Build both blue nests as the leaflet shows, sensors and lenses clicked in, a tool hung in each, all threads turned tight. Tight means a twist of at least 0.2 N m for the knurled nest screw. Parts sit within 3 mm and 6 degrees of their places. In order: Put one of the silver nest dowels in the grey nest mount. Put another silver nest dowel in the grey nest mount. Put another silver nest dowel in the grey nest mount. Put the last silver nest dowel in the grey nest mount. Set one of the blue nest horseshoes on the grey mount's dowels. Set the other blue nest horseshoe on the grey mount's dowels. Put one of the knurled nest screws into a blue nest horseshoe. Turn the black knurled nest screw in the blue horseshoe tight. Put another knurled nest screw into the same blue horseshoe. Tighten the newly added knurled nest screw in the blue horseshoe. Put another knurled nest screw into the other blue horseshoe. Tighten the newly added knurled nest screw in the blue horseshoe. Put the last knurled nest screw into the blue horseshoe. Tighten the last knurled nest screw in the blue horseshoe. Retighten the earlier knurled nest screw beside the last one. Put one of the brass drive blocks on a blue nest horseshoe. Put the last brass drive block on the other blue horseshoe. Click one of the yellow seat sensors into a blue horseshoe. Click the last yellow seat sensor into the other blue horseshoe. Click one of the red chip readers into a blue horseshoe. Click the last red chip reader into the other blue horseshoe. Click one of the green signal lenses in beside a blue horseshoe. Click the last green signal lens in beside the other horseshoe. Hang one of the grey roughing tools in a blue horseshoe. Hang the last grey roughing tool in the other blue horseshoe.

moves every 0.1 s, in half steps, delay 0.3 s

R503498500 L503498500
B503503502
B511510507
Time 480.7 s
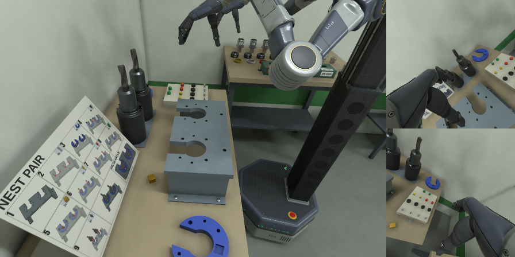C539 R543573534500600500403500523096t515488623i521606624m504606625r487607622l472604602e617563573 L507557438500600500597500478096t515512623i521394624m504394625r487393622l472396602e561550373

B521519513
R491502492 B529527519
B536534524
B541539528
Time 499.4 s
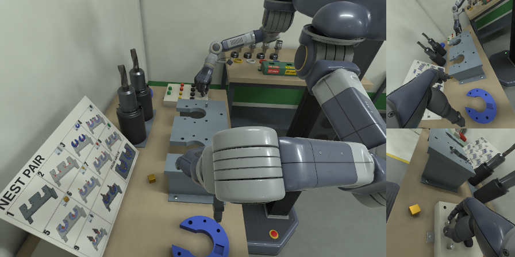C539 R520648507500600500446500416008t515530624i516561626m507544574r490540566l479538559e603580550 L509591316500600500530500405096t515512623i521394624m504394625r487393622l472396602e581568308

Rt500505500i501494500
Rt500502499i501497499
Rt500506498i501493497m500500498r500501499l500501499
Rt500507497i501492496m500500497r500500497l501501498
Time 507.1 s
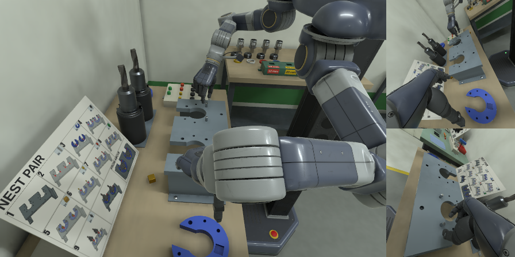C539 R517619454500600502446502416020t515523624i515572626m506543574r490540566l479539559e556566552 L509591316500600500530500405096t515512623i521394624m504394625r487393622l472396602e581568308

R506500606
R506500606
R506500606e590488498
R508502605499498499500e579496493
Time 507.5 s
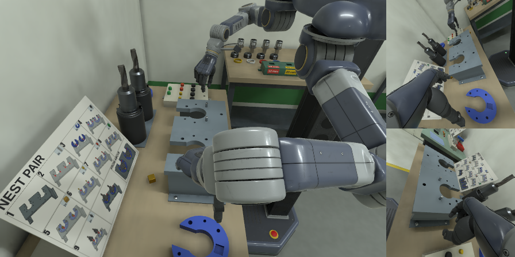C539 R519619477500600502446501416020t515523624i515572626m506543574r490540566l479539559e582558559 L509591316500600500530500405096t515512623i521394624m504394625r487393622l472396602e581568308

R506508603e563508489
R506520600500500500500e551514488
R506544589500500500500e534526488
R506566572e517538488
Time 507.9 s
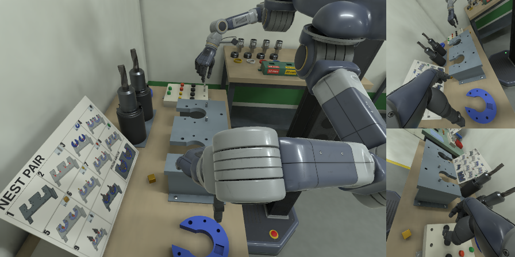C539 R519619497500600501446501416020t515523624i515572626m506543574r490540566l479539559e597556558 L509591316500600500530500405096t515512623i521394624m504394625r487393622l472396602e581568308

R504580545e504542490
R503580523500500500500e496542490
R502560510e496530493
R501536501501500501500
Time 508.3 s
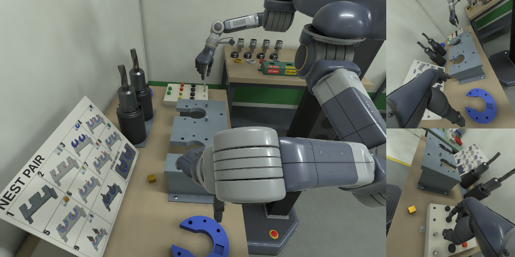C539 R520631518500600500446500416020t515523624i515572626m506543574r490540566l479539559e605565555 L509591316500600500530500405096t515512623i521394624m504394625r487393622l472396602e581568308

R501516499
hold
hold
hold
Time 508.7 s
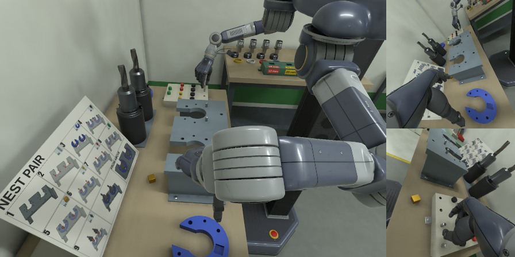C539 R520643520500600500446500416020t515523624i515572626m506543574r490540566l479539559e605570554 L509591316500600500530500405096t515512623i521394624m504394625r487393622l472396602e581568308

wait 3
R501510501t500504500i500493499
R501522501
R500528500t500504500i500494500
R501524501t500504500i500496500
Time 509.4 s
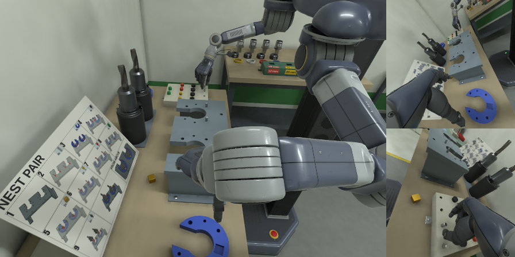C539 R520643520500600500446500416020t515523624i515572626m506543574r490540566l479539559e604570553 L509591316500600500530500405096t515512623i521394624m504394625r487393622l472396602e581568308

R501514501t500504500i500496500
Rt500504500i500495500
Rt500504500i500495500
Rt500504500i500495500
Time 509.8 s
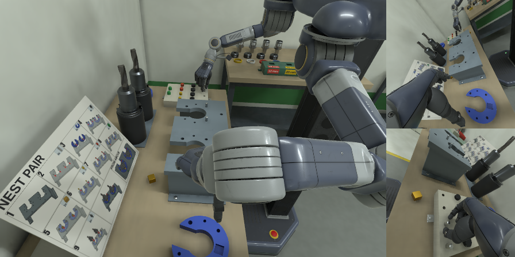C539 R520648520500600500446500416012t515527624i515565626m506543574r490540566l479539559e604573553 L509591316500600500530500405096t515512623i521394624m504394625r487393622l472396602e581568308

Rt500504500i501495500
Rt500504500i501495500
Rt500504500i501495500
Rt500501499i500498499
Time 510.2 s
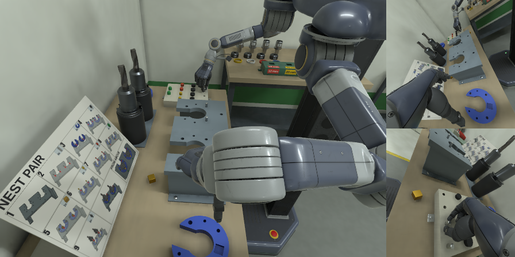C539 R520649520500600500446500416004t515533624i516559626m506543574r490540566l479539559e604574553 L509591316500600500530500405096t515512623i521394624m504394625r487393622l472396602e581568308

Rt500506498i500494497m500500499r500500499l500501499
Rt501507498i501493497m500500497r500500497l501500497
hold
Rt501507498m500500497r500500497l501500497
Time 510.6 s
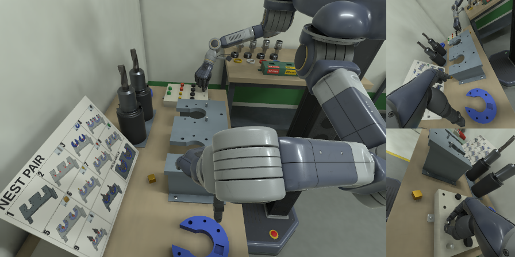C539 R520648520500600500446500416001t515534625i516556626m506543574r490540566l479539559e604574553 L509591316500600500530500405096t515512623i521394624m504394625r487393622l472396602e581568308

Rm500500497r500500497l500500498
Rm500500497l500500498
R501496499m500500497r500500497l500501498
R501486499
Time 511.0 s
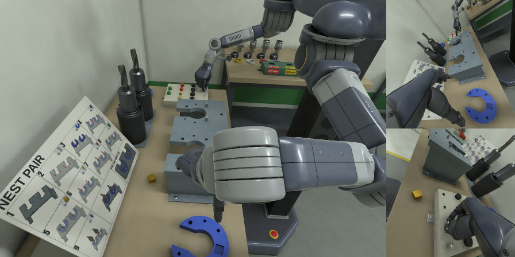C539 R520649520500600500446500416000t515535624i516556625m506543571r490540562l479539556e604574553 L509591316500600500530500405096t515512623i521394624m504394625r487393622l472396602e581568308

R501472501m500500497r500501498
R501446499l500501499e504468510
R500424492500502500500e504456513
R495412479500504500500m500501498r499501499l500501499e500452514
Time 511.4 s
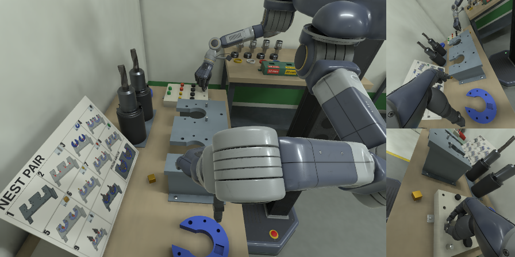C539 R520646520500600500446500416000t515535624i516556625m506544567r490540559l479540553e604572553 L509591316500600500530500405096t515512623i521394624m504394625r487393622l472396602e581568308

R491410463e490450516
R485420444500504500500
R480436428500506500500
R476458416
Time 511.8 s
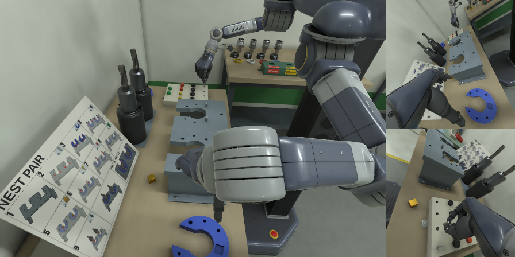C539 R519629517500600500444500417000t515535624i516556625m506544565r490541558l478541552e604561556 L509591316500600500530500405096t515512623i521394624m504394625r487393622l472396602e581568308

R473476407497504500500e421478513
R471488403
R473496401499504501500
R476498401
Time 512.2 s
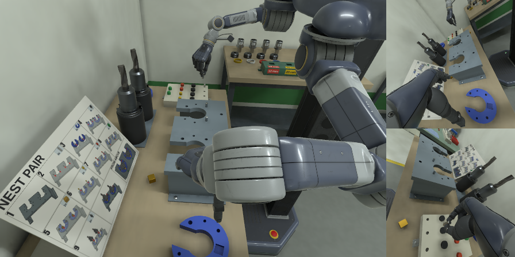C539 R514617500500600501442501419000t515535624i516556625m506545564r490541558l478541552e591555559 L509591316500600500530500405096t515512623i521394624m504394625r487393622l472396602e581568308

R481498401500504500500
R485498400500504500500e389504474
R488498400499504501500e393512464
R493500398499504501500
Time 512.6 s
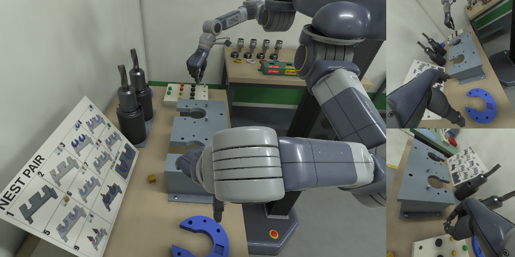C539 R508616477500600500440500420000t515535624i516556625m506545564r490541558l478541552e568554558 L509591316500600500530500405096t515512623i521394624m504394625r487393622l472396602e581568308

R498500398499506501500
R504498398
R508498399499504501500e411528422
R515500401500504500500e416524414
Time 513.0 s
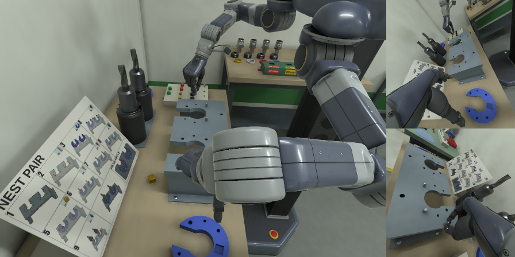C539 R506616457500600500438500421000t515535624i516556625m506545564r490541558l478541552e550557551 L509591316500600500530500405096t515512623i521394624m504394625r487393622l472396602e581568308

R518498401500504500500e423520407
R521498401e433518402
R521498401499504501500e443516395
R524500401e453514391
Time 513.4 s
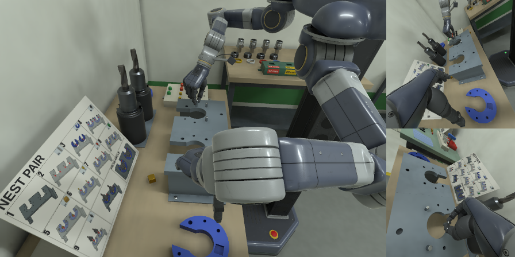C539 R507616434500600500436500423000t515535624i516556625m506545564r490541558l478541552e530563533 L509591316500600500530500405096t515512623i521394624m504394625r487393622l472396602e581568308

R524500403499504501500e463512392
R522500410e474508397
R517502422500502500500e484506413
R512512453e495508445
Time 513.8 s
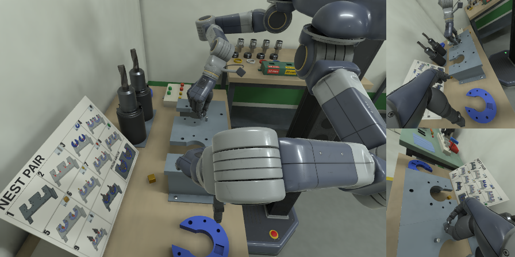C539 R512617409500600500434500425000t515535624i516556625m506545564r490541558l478541552e515567504 L509591316500600500530500405096t515512623i521394624m504394625r487393622l472396602e581568308

R507520484e501512482
R503514500e503508497
R503504503
R503500503499500501500
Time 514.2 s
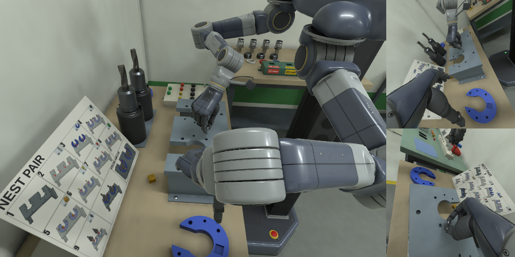C539 R515619395500600501432501426000t515535624i516556625m506545564r490541558l478541552e513569491 L509591315500600500530500405096t515512623i521394624m504394625r487393622l472396602e581568308

hold
hold
hold
hold
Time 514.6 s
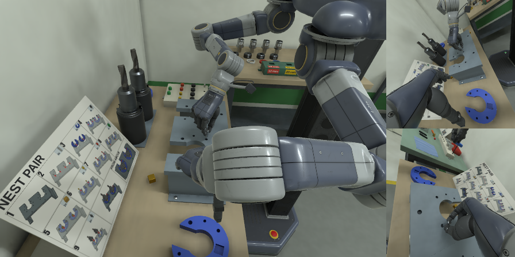C539 R515620395500600500432500426000t515535624i516556625m506545564r490541558l478541552e513570491 L509591316500600500530500405096t515512623i521394624m504394625r487393622l472396602e581568308

R500506503
R500512503
R503512503
R503512503
